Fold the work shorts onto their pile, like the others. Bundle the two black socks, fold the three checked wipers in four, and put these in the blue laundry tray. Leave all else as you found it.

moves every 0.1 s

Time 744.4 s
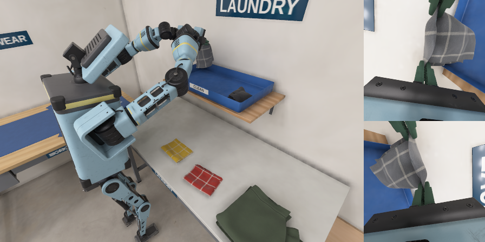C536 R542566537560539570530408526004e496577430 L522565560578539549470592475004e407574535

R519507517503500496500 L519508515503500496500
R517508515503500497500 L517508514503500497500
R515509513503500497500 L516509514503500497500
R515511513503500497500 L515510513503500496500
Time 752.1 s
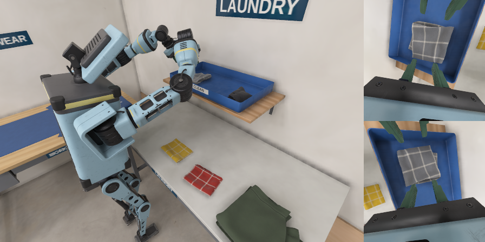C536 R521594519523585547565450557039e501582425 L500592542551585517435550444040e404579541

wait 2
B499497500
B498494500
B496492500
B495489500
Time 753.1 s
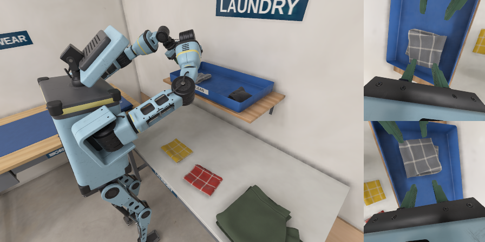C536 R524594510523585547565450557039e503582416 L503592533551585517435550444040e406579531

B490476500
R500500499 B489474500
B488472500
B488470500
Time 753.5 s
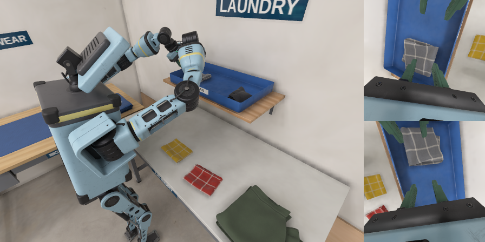C536 R527594498523585547565450557039e507582404 L507592521551585517435550444040e410579520

B487468500
B486466500
B485465500
B485464500
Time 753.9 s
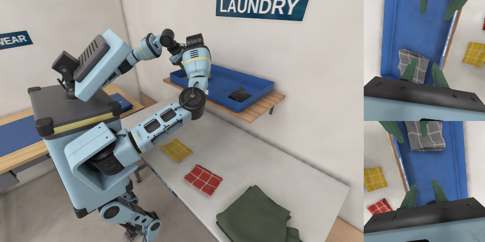C536 R532594483523585547565450557039e512582389 L512592506551585517434550444040e415579504

B485463500
B484462500
B484461500
B484460500
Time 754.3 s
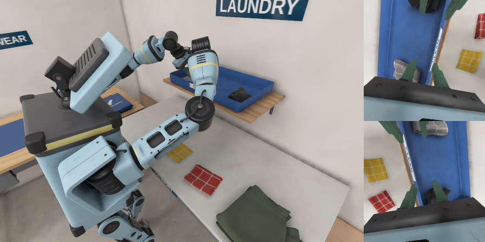C536 R537594465523585547565450557039e517582372 L517592489551585517434550444040e420579487

B484460500
B483461500
B483461500
B484462500
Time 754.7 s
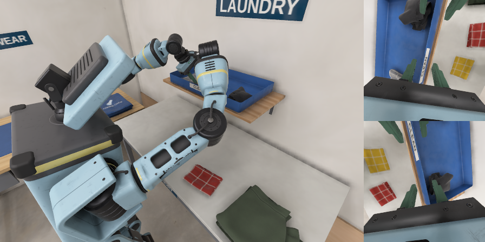C536 R543594447523585547565450557039e522582354 L523592470551585517434550444040e426579469

B485462500
B485463500
B485464500
B485465500
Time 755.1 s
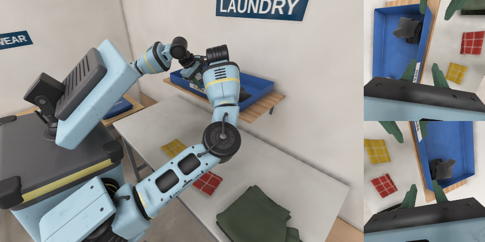C536 R548594432523585547565450557039e528582337 L527592456551585517434550444040e431579452

B486466500
B487468500
B487470500
B488472500
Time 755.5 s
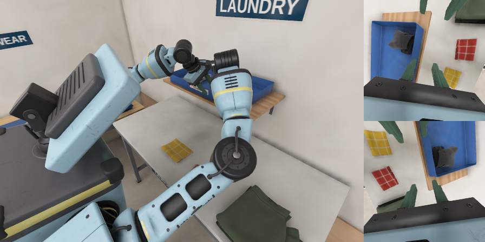C536 R553594415523585548565450557039e532582322 L532592438551585517434550444040e435578437

B489474500
B490476500
B491478500
B492481500
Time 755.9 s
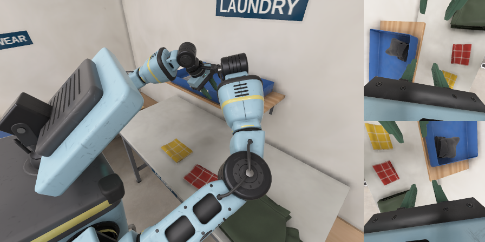C536 R556593404523585548565450557039e536582311 L536592427551585517435550444040e439579426

B493484500
B495486500
B496489500
B497492500
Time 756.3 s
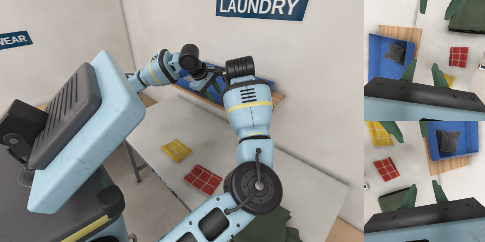C536 R558593398523585548565450557039e538582304 L538592421551585517435550444040e441578420

B497495500
B499497500
hold
hold
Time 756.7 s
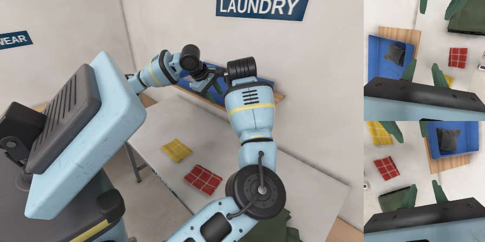C536 R558593396523585548565450557039e538582303 L538592419551585517435550444040e441578418

hold
hold
hold
R493518495499500501496 L490518496499499502496
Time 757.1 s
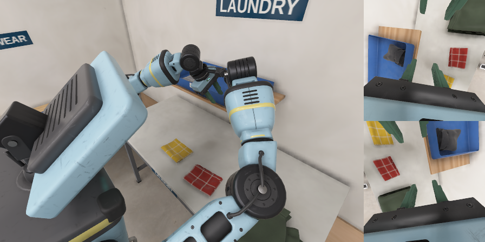C536 R559594396523585547565450557039e538582303 L538592420551585517435550444040e441579418

R486537490497499501492 L481537493498498503492
R484546490496499502500 L478545493498498503500
R484542490496499502496 L479543492499498503496
R485543490496499502500 L479543491498497504500
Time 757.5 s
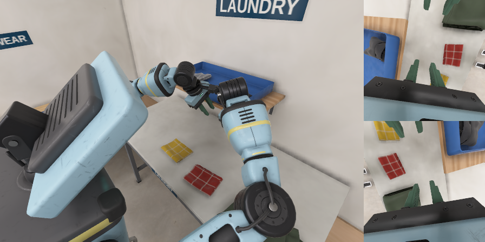C536 R553609393521587544566454559027e543592297 L531607417547587517434547441028e435588427

R485544490496499502496 L480543491498497504496e487518511
R486544491496499502500 L481544493498498504500e487517510
R487544492497499502496 L482544494498498504496
R488545493497499502500 L483545495498498504500
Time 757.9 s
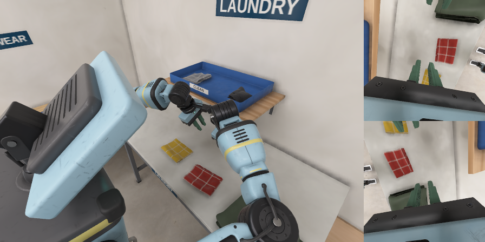C536 R546628389518590540566459563019e546602294 L522626414542590516434542437020e429597431

R488544494496498502496 L484544494498498504496
R489545495496499502500 L485545494498498504500
R491545496497499502497 L486544496498498504497
R491545496497498502500 L487545497498497504500
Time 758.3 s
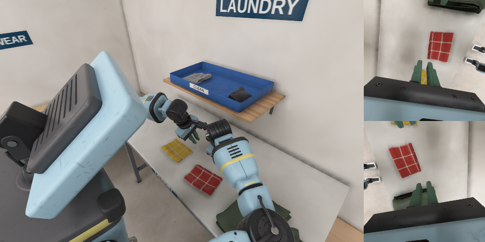C536 R540650386514593535566465566012e546612292 L515648411535592515434536434013e425607434

R491545497496498502497 L488545496497497503497e494519502
R492545497496498502500 L489545496497497503500e494518501
R492546498497497502500 L489545497497497503500
R492545499497497502500 L490545497497497503500
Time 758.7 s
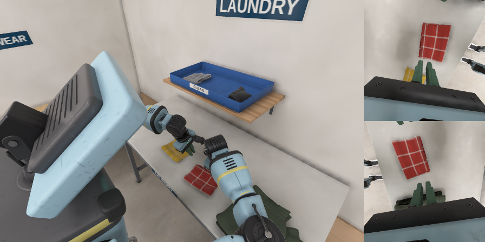C536 R537670385510595531564470571009e544621293 L510668410530595513436530429010e423616434

R492547498497497502497 L490547497497497503497
R493546499497497502500 L491547497498497502500
R494547500497498502495 L492546497498497502495
R494547500497498502500 L493547498497497503500e500519494
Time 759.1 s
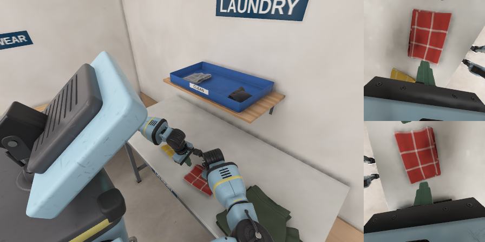C536 R533691384506596526562476575000e541630294 L506689409525596511438525425000e421626432

R495544500497497502500 L494543499497497503500
R498526501 L496527499
R499508501
R500500500
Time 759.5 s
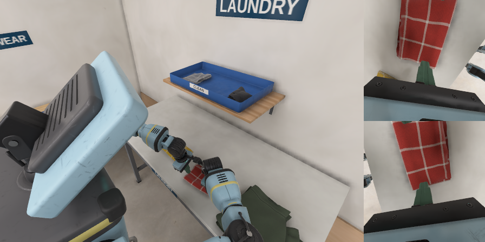C536 R532703384503597524560479577000e538635296 L504701409523597509440521423000e421631430

hold
hold
hold
L500500501
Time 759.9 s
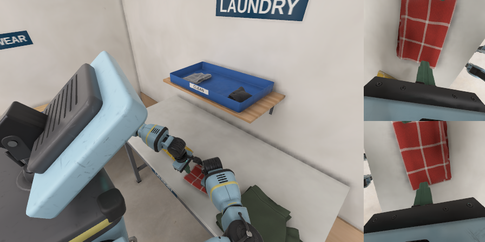C536 R532703384503597524561479577000e537636296 L504701409523597509439521423000e421631430

hold
hold
L501500500
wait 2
R500508500 L500508500
R501517500 L500516500
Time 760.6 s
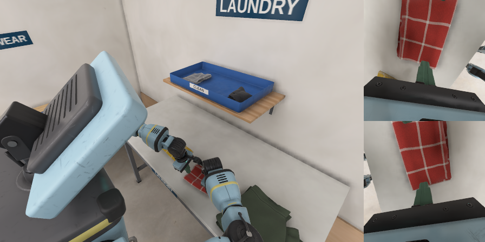C536 R532704384503597524561479577000e537636296 L504702409523597509440521423000e421632430

R500521500 L499521500
R501518501 L500518500
R500511501 L500511500
hold
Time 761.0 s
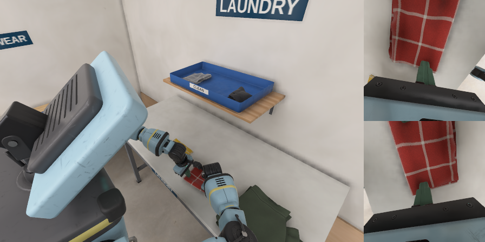C536 R532712384503597524561479577000e535639297 L504710409522597509439521423000e422635428

R500500500
L500500500
hold
hold
hold
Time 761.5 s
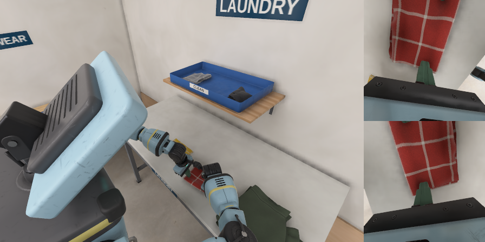C536 R532712384503597524561479577000e535639297 L504710409522597509439521423000e422635428

L500501500
R500501501
R500502501 L500502500
R500502501 L501502500
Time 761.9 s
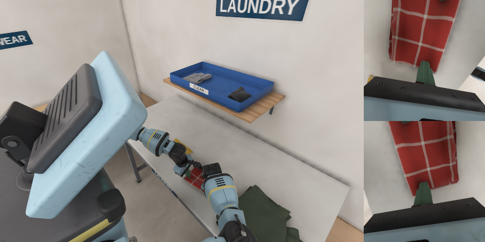C536 R532712385503597524561479577000e535640297 L504710409522597509439521423000e422636428

R500502500 L501502500
R500502500
R500502500
R500502501 L500502500
